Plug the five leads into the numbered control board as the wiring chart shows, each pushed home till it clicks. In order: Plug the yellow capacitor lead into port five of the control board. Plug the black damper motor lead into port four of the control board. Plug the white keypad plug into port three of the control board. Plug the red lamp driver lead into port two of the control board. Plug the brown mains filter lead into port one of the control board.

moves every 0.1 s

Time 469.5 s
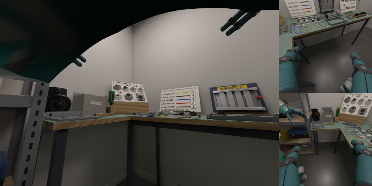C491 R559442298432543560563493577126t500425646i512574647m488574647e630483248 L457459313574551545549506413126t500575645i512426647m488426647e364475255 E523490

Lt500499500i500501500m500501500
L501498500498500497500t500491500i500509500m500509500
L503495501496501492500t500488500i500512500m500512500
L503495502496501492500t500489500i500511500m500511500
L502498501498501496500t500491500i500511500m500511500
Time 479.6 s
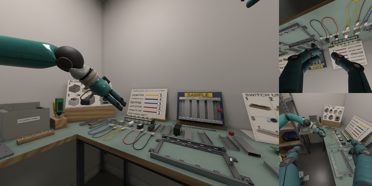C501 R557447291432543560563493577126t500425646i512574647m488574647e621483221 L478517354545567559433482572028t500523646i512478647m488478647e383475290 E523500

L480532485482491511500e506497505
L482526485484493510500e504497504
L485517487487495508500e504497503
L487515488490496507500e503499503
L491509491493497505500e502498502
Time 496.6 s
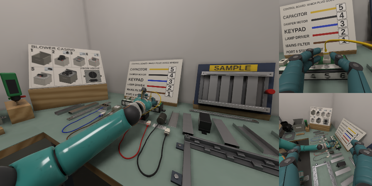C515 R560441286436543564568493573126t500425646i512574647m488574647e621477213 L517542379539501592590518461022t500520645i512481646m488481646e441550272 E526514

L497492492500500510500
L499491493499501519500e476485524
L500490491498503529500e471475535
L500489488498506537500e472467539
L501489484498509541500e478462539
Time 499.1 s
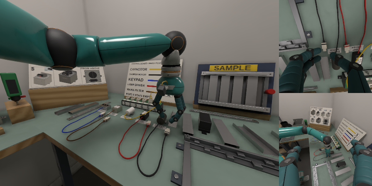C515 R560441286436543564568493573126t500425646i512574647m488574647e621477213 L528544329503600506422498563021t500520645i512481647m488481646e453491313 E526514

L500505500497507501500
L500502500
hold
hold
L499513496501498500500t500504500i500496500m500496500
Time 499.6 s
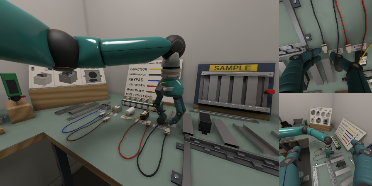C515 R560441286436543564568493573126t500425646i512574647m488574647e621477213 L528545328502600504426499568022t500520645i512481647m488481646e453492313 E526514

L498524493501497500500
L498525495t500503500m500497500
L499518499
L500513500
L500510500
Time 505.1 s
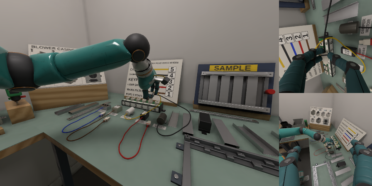C515 R560441286436543564568493573126t500425646i512574647m488574647e621477213 L518529359531567568459574446009t500513645i512487646m488485647e427506310 E526514

L488501539504477465500e486529486
L489503538504479463500e490534482
L490505535504480462500e496537478
L492507532503483461500e502540475
L494510528502486459500e509543472
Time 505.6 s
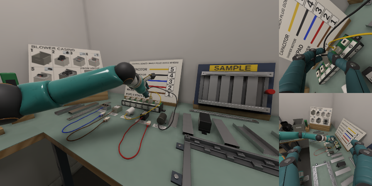C515 R560441286436543564568493573126t500425646i512574647m488574647e621477213 L512530380538538584536578448009t500513645i512488646m488485647e423524300 E526514

L495512523502488458500e516544468
L497510518502490459500e524542465
L499511513502493462500e530538465
L500512509501495467500
L500510506501498476500
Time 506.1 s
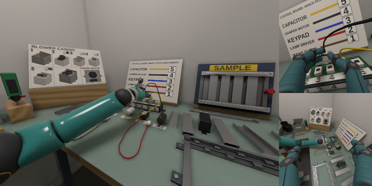C515 R560441286436543564568493573126t500425646i512574647m488574647e621477213 L511534389541510591583536458009t500513645i512488646m488485647e435544283 E526514

L501507503501499485500
L501505501500499493500
L501502500
hold
L500500500501500500500
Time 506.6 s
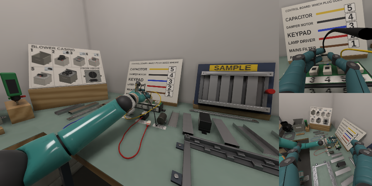C515 R560441286436543564568493573126t500425646i512574647m488574647e621477213 L511537390541502591589520460009t500513645i512488646m488485647e441547278 E526514

hold
hold
L501505500499500499500
L501511500499499499500
L500511500
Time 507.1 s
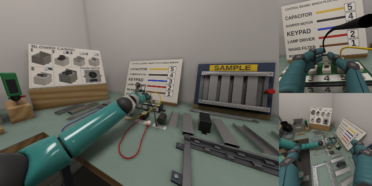C515 R560441286436543564568493573126t500425646i512574647m488574647e621477213 L511539390540502591590519460009t500513645i512488646m488485647e443548276 E526514

L500507500
L500506500
L500507500
L500506500
L500507500
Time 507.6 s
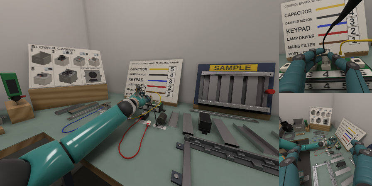C515 R560441286436543564568493573126t500425646i512574647m488574647e621477213 L511542390540501592590519460009t500513645i512488646m488485647e445548275 E526514

L500507500
hold
hold
hold
L500506500
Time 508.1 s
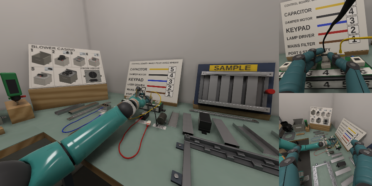C515 R560441286436543564568493573126t500425646i512574647m488574647e621477213 L511543390540501592590519460009t500513645i512488646m488485647e446549274 E526514

L500509500
L500511500
L499512500
L499512501
hold
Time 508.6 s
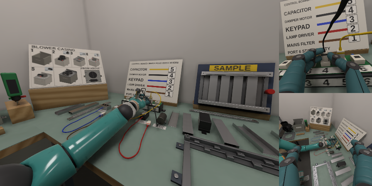C515 R560442286436543564568493573126t500425646i512574647m488574647e621477213 L511545390540500591590519460009t500513645i512487646m488485647e447549273 E526514

hold
hold
L500505501t500486494
L500502500t500492496i500507497m500509496
L500501501t500501499i500499499m500502498
L500501501t500506501i500494501m500497500
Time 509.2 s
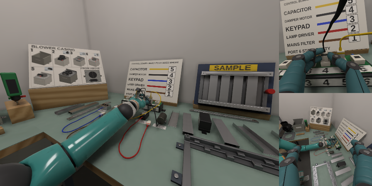C515 R560441286436543564568493573126t500425646i512574647m488574647e621477213 L511544390540501592590519460010t500513645i512487646m488484647e447549273 E526514

L500500499t500507501i500494501m500497500
L499499498t500507501i500494501
L497497494t500503501i500495501m500498500
L495496489t500501500i500498500m500499500
L493493485t500499500i500501500m500501500e482504494
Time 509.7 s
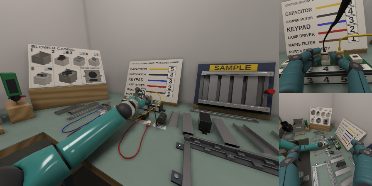C515 R560441286436543564568493573126t500425646i512574647m488574647e621477213 L510543387540502592590519460023t500520646i512480647m488481647e444550272 E526514

L492491484m500501500
L493491488500501504500
L495492492499501510500
L496491494499502520500
L494490494499503528500
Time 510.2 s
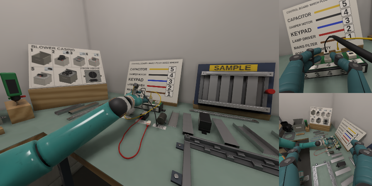C515 R560441286436543564568493573126t500425646i512574647m488574647e621477213 L506539381540509591585533459021t500520646i512482647m488482647e430548276 E526514

L490489492499505535500
L487489490498508539500e457453541
L482489490497511540500
L477489490496513540500
L473490489496516539500
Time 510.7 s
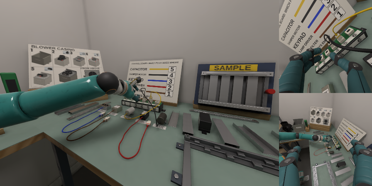C515 R560441286436543564568493573126t500425646i512574647m488574647e621477213 L497533376537539584537577448020t500520646i512482647m488482647e409523295 E526514

L470491490496518538500
L468494491496520537500
L467495491495523535500
L466497491494525534500
L466499492494526532500
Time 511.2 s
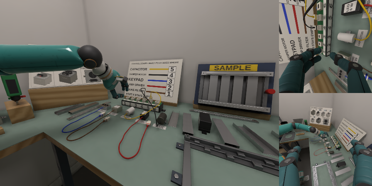C515 R560441286436543564568493573126t500425646i512574647m488574647e621477213 L479531370530568567460573445020t500520646i512482647m488482647e393494300 E526514

L466503493493528530500
L467505494492530529500
L469507495491531527500
L472509495491533525500
L476511496490534523500
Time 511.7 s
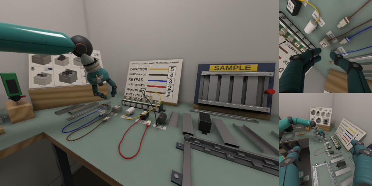C515 R560441286436543564568493573126t500425646i512574647m488574647e621477213 L461534367519588543408531477020t500520646i512482647m488482647e389480298 E526514

L479512498489535521500
L484513499488536518500
L489513499488536516500
L493512500488534513500
L496512501489530510500
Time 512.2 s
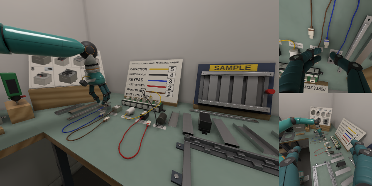C515 R560441286436543564568493573126t500425646i512574647m488574647e621477213 L453541365507599513407501538020t500520646i512482647m488482647e397481304 E526514

L497511501492521507500
L499508500495513504500
L499505500
L500502500500502500500
hold
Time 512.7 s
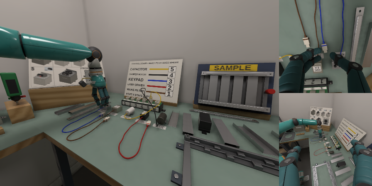C515 R560441286436543564568493573126t500425646i512574647m488574647e621477213 L452545365502600504418499558020t500520646i512482647m488482647e401484306 E526514

L500500500500500500500
L500502499t500504500i500496500m500496500
L499512496500499501500
L498523494500498501500
L498524495500498500500
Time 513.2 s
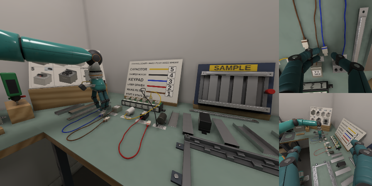C515 R560441286436543564568493573126t500425646i512574647m488574647e621477213 L452550364501600504417499556027t500523646i512478647m488478647e401486306 E526514

L499519498500499500500
L500513500e502502500
L500509500
L500505500
L500505500
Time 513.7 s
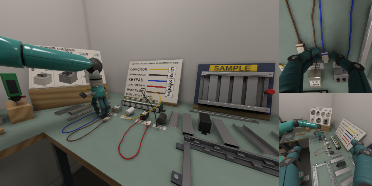C515 R560442286436543564568493573126t500425646i512574647m488574647e621477213 L451557363501600504417499556028t500523646i512478647m488478647e401488306 E526514

hold
hold
Lt500496500i500504500m500504500
Lt500495500i500505500m500505500
Lt500495500i500505500m500505500
Lt500495500i500505500m500505500
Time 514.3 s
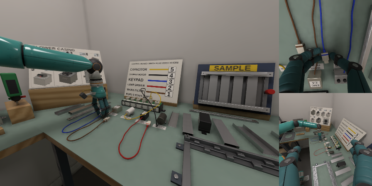C515 R560442286436543564568493573126t500425646i512574647m488574647e621477213 L452557363501600504417499556020t500519646i512481647m488482647e401488306 E526514

Lt500495500i500505500m500505500
Lt500495500i500505500m500505500
Lt500495500i500506500m500506500
Lt500500499i500506500m500501500
Lt500501499i500506499
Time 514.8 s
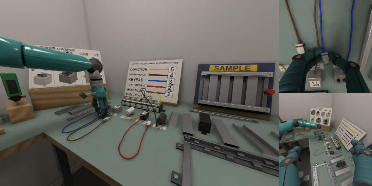C515 R560442286436543564568493573126t500425646i512574647m488574647e621477213 L452557363501600504417499556013t500516646i512486648m488485648e401488306 E526514

Lt500495498i500504498m500505498
Lt500488496i500507496m500510496
Lt500483494i500510495m500513495
Lt500486495i500508497m500511496
hold
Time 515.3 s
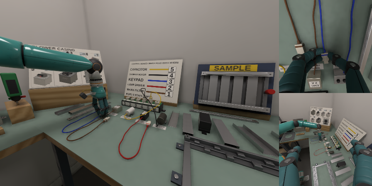C515 R560442286436543564568493573126t500425646i512574647m488574647e621477213 L451558363501600504417499556010t500514645i512487646m488486647e401488306 E526514

Li500508497
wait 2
L500498499i500509497m500512496
L500495499t500486494
L500489500i500510496
L500484501m500513495
L500480501t500486494
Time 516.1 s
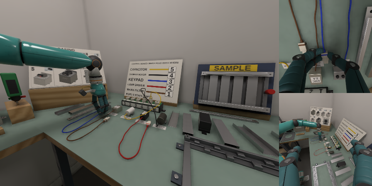C515 R560441286436543564568493573126t500425646i512574647m488574647e621477213 L451553363501600504417499556010t500513645i512487646m488485647e401486306 E526514

L500480500m500514495
L500487500t500485494i500511496
hold
hold
Lt500485493m500515494
L501499500500499500500t500484493i500512495
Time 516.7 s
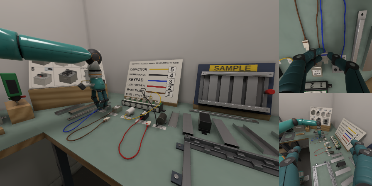C515 R560442286436543564568493573126t500425646i512574647m488574647e621477212 L451548363501600504417499556009t500513645i512487647m488485648e400484306 E526514

L501495500502495499500
L501491500505490497500
L501487500508480494500
L504485501511471490500
L508484503513465486500
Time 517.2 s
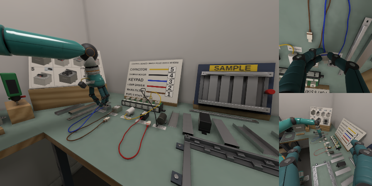C515 R560441286436543564568493573126t500425646i512574647m488574647e621477212 L453542364507598517404502529009t500513645i512487647m488485647e394481302 E526514

L512483505513463483500
L517483508512462480500
L521484511511463477500e494498496
L526485514510464474500
L530487516509466472500
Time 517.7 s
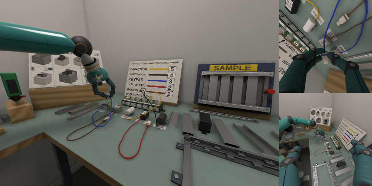C515 R560441286436543564568493573126t500425646i512574647m488574647e621477213 L463533370522585547414540467009t500513645i512487646m488485647e389480299 E526514

L532490518508467470500
L533493519507469468500
L535496520506471466500
L535499520505473464500
L533502520505476462500
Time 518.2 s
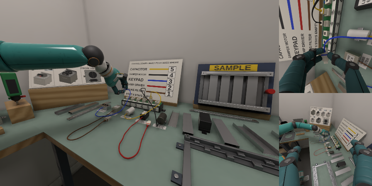C515 R560441286436543564568493573126t500425646i512574647m488574647e621477213 L480528379532564570472577442009t500513645i512487646m488485647e397497302 E526514

L531504520504478460500
L529507519503480459500
L526509518503483458500
L521511516503486457500
L515512513503488457500
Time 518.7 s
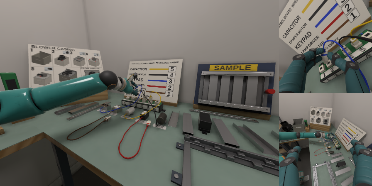C515 R560441286436543564568493573126t500425646i512574647m488574647e621477213 L498531391541528587559564451009t500513645i512488646m488485647e415528294 E526514

L510513510502491459500
L506514507501495463500
L504513505501497473500
L503510504501498484500
L501505502501499492500
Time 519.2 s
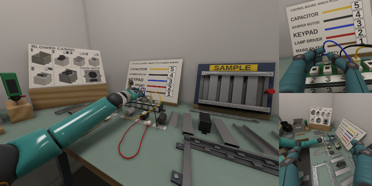C515 R560441286436543564568493573126t500425646i512574647m488574647e621477213 L502537394542503591588521458009t500513645i512488646m488485648e435546279 E526514

hold
hold
L501500500
hold
L500504501503498499500
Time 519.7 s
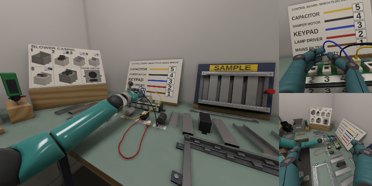C515 R560441286436543564568493573126t500425646i512574647m488574647e621477213 L502537394542501591589519459009t500513645i512488646m488485648e437546278 E526514

L500511500505496498500
L501513499
L500508499
L499505500
L500506500
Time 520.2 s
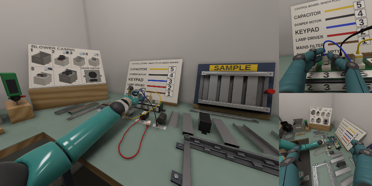C515 R560441286436543564568493573126t500425646i512574647m488574647e621477213 L502542394539496592591519462009t500513645i512488646m488485648e445549274 E526514

L500506500
L500507500
hold
hold
hold
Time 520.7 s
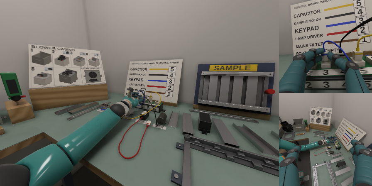C515 R560441286436543564568493573126t500425646i512574647m488574647e621477213 L502543394539496592591519462009t500513645i512488646m488485648e446549273 E526514

L500506500
L500509500
L500511501
L500512501
L499512501
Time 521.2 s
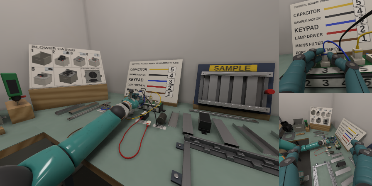C515 R560441286436543564568493573126t500425646i512574647m488574647e621477213 L502545394539495592591519462009t500512645i512488646m488484648e447549273 E526514

hold
hold
L500505501
L500503501t500490495i500507497m500511495
L500502501t500500499i500499500m500503498
L500501501t500506500i500494500m500498499
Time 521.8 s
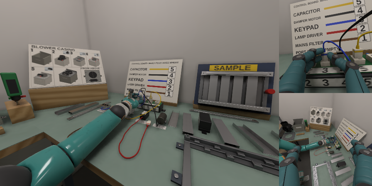C515 R560441286436543564568493573126t500425646i512574647m488574647e621477213 L502545394539496592591519462010t500513645i512488646m488484647e447549273 E526514

L499500500t500507500i500493500m500497499
L498500498500500500500t500507501i500493501
L497498494t500506501i500495501
L495496489t500504500i500499500
L493493485
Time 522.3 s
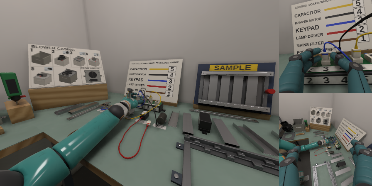C515 R560441286436543564568493573126t500425646i512574647m488574647e621477213 L501544392539496592591519462023t500522646i512480647m488481646e444551271 E526514

L492491483500500501500t500500499i500501500e479505492
L494490487500500505500t500498500e476501498
L496491492499500510500
L499491493498501519500t500498500
L500490491498502528500
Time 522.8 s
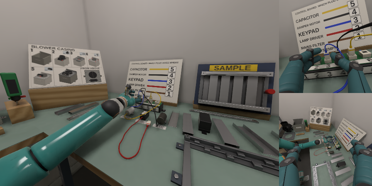C515 R560441286436543564568493573126t500425646i512574647m488574647e621477213 L498539385539504592586533462022t500520645i512481647m488481646e430550272 E526514

L501489488498504535500t500499500
L502489485497506539500
L503489482496509541500
L504489479495512541500
L505491477495514539500
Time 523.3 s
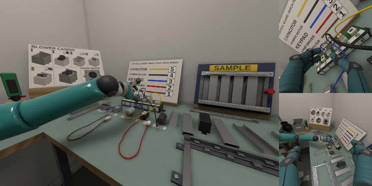C515 R560441286436543564568493573126t500425646i512574647m488574647e621477213 L498533376537535586538579452021t500519645i512481647m488481646e412530291 E526514

L508492475495516538500e494453532
L510493474494519537500
L510495474494521536500
L512498474494523534500
L512499474493525533500
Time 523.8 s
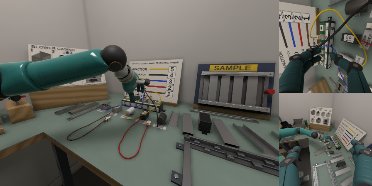C515 R560441286436543564568493573126t500425646i512574647m488574647e621477213 L503531362530565570463575446021t500519645i512481647m488481646e413508305 E526514

L512501475492527531500
L512504477491528530500
L512507479490530528500
L512509480490532525500
L511511483489533522500
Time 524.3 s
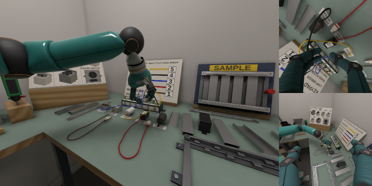C515 R560441286436543564568493573126t500425646i512574647m488574647e621477213 L509535349518588544409532475021t500519645i512481647m488481646e424495312 E526514

L509512486488534521500
L507513489487536519500
L505513493487536516500
L504512496487533513500
L503511497488529510500
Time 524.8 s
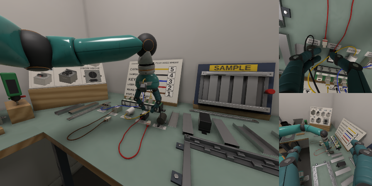C515 R560441286436543564568493573126t500425646i512574647m488574647e621477213 L512542343506599514406500534021t500519645i512481647m488481646e436491315 E526514

L502510499491521506500
L501508500495512503500
L500505500498506501500
hold
hold
